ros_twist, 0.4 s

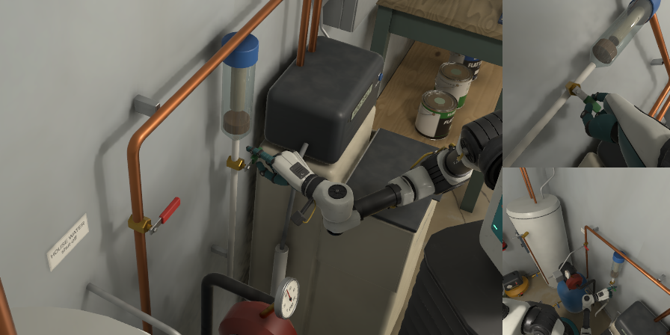R 374 -519 913, 33 -69 -64, 35 -54 77, 0, tips 33 78 94, 25 120 117, 6 41 64, -10 38 59, -22 37 55. Camera 861 699 2138, -25 -69 -68, -95 30 5

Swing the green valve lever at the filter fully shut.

twist: {linear: {x: -0.002, y: 0.006, z: -0.010}, angular: {x: 0.00, y: 0.05, z: 0.00}}
gripper: {position: 0.000}
thumb: {thumb_x: 0.000, thumb_y: 0.000, thumb_z: 0.000}
index: {index_x: 0.000, index_y: -0.021, index_z: 0.008}
middle: {middle_x: 0.000, middle_y: 0.000, middle_z: 0.000}
ring: {ring_x: 0.000, ring_y: 0.000, ring_z: 0.000}
little: {little_x: 0.000, little_y: 0.000, little_z: 0.000}
